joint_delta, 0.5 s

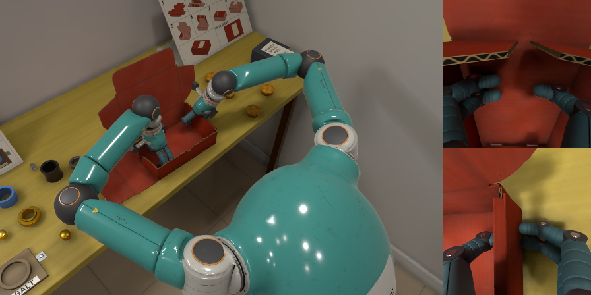R joints 104 70 -66 119 -107 75 -10, 544 -127 17, 41 17 -89, -1 -98 -19, 16, tips 0 -22 132, 12 10 131, -12 12 131. L joints 108 49 -63 99 -90 93 72, 506 50 3, 2 -8 -100, 100 -4 2, 42, tips 0 30 130, 12 -29 129, -12 -29 130. Torso joints 363. Base. Camera -80 407 883, 42 -47 -78, -70 -71 5

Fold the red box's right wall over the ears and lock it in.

R542437467451509594483512t500494499i500508500m500508499 L481501489508474478500509t500501501i500493511m500492504 B500500500
